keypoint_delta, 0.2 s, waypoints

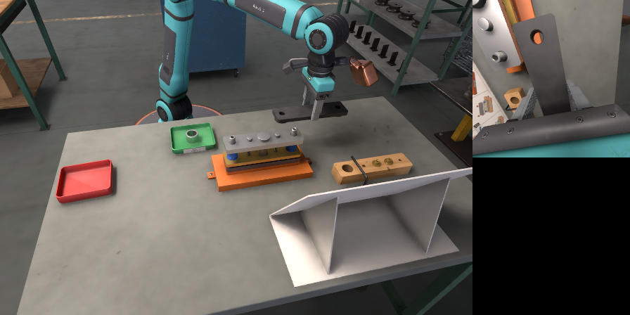R 228 522 759, 0 100 0, -21 0 98, 58. Camera 668, 1 69 73, 100 -1 0

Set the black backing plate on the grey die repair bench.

R569580550500500510504500490
